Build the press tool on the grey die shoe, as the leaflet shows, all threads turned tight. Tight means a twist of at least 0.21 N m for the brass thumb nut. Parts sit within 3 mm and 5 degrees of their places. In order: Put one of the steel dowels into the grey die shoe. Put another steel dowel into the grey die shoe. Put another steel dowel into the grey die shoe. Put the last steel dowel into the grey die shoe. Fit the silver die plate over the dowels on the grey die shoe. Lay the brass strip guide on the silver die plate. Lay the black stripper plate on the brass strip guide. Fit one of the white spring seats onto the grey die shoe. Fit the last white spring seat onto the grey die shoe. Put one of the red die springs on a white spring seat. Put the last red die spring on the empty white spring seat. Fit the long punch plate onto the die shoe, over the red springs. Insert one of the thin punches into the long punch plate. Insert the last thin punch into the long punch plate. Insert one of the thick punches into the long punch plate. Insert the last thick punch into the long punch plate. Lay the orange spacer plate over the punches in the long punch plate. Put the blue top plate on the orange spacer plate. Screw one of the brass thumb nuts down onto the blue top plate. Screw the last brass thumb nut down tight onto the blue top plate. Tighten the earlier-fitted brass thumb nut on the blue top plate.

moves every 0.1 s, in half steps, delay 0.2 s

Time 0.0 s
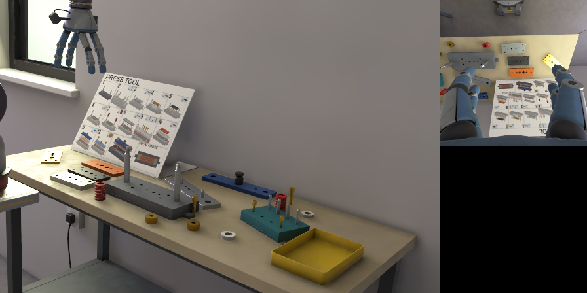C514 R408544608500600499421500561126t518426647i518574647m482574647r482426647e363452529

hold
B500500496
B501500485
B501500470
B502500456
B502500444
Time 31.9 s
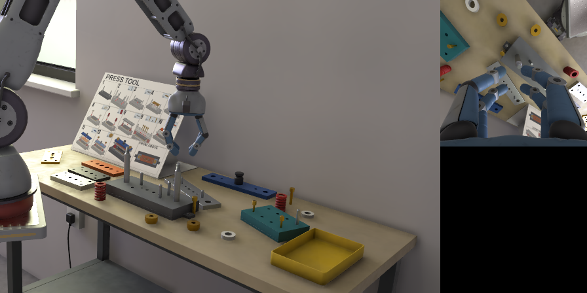C514 R493586566499600500400499500024t518480646i518520647m482520647r482480647e428461529

R604510472500528500500
R604514472498528500500
R604518472498526498500
R601522473500526498500
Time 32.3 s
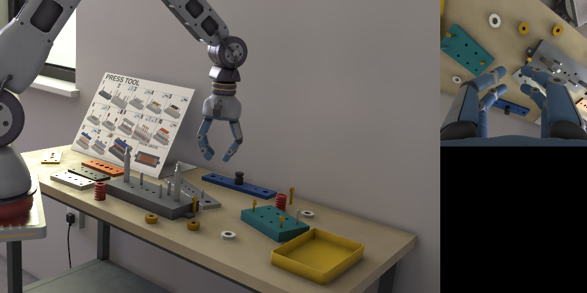C514 R515588560499600500402499520024t518480646i518520647m482520647r482480647e442468530

R601524473500528498500
R599528473500528500500
R599530473500528498500
R599536473500528498500
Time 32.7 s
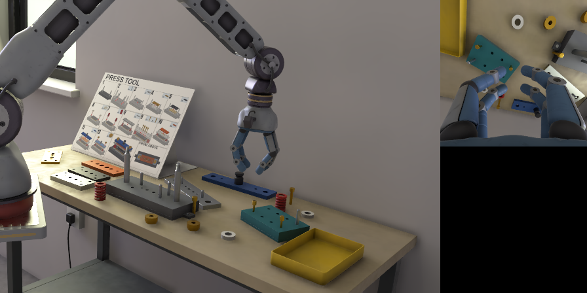C514 R536594554499600500408499540024t518480646i518520647m482520647r482480647e458479529

R595538472498528498500
R586544477498526500500
R573542480500522500500
R547540487500514498500
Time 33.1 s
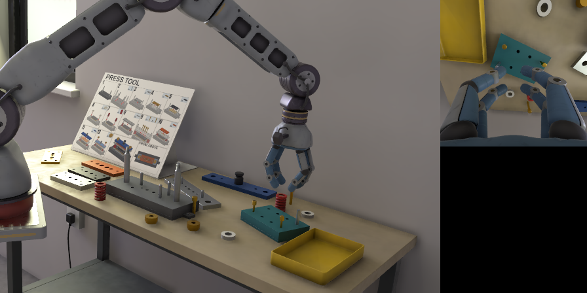C514 R554601549499600499417499555024t518480646i518520647m482520647r482480647e472494528

R524532495500508498500
R506518501500504498500
hold
hold
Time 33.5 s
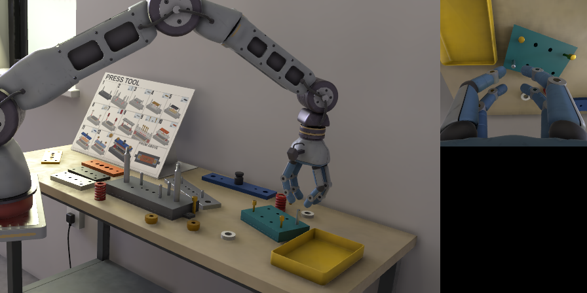C514 R560608548499600500421499561024t518480646i518520647m482520647r482480647e478502528

R500500500
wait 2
R498512500t500503500i500496500m500497500r500503500
R496522497t500504500i500494500m500495500r500505500
R498530498
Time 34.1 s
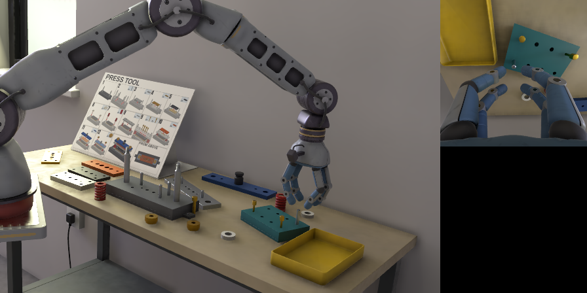C514 R560608548500600500421500561023t518481646i518520647m482520647r482480647e478501528

R500530500t500504501i500494500m500495500r500505500
R500524500t500504501i500494500m500495500r500505500
R500514500t500505500i500494500m500495500r500505500
Rt500506500i500494500m500495500r500505500
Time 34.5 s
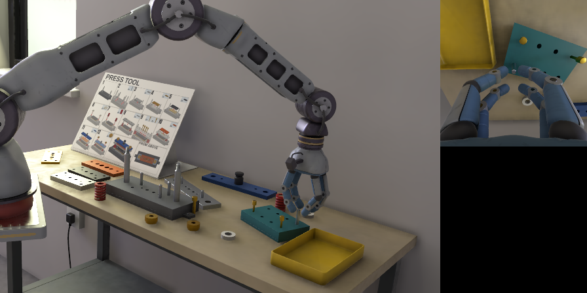C514 R560614547499600500421500561011t518486647i518513647m482514647r482486647e479504528

Rt500506500i500494500m500495500r500505500
Rt500501500i500499500m500495500r500505500
Ri500499499m500495500r500505500
Rt500505498i500492497m500497499r500503499
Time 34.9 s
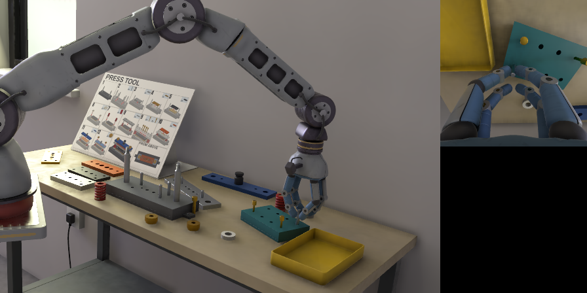C514 R560615547499600500421500561004t518490648i518510648m482508647r482492647e480504528

Rt500509496i500488495m500494496r500506496
Rt500509497m500494496r500506496
hold
hold
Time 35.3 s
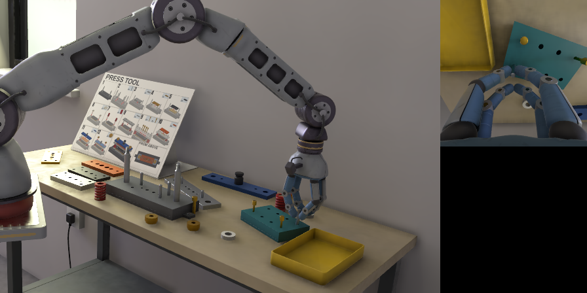C514 R560615547499600500421500561003t518490647i518509647m482506646r482494646e480504528

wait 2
R500498500
R500484500
R498468500500502500500
R491456502500508500500
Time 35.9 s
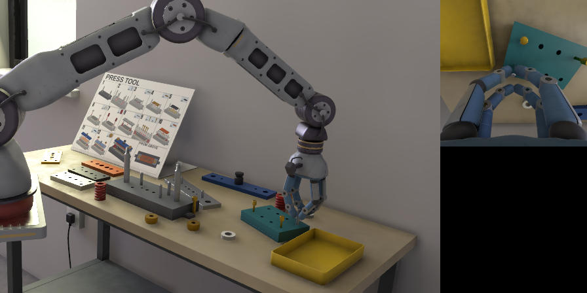C514 R560614547499600500421500561003t518491647i518509648m482506645r482494645e479504528

R478452506500518500500
R452446515500536500500
R422448523500550500500
R405454528500558500500
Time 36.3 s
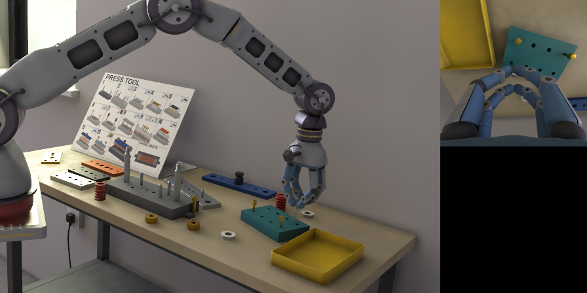C514 R557605548500600500427500569003t518491647i518509648m482506645r482494645e473495528

R400462529500560502500
R398470530502560502500
R396474530502558502500
R394476530500558502500
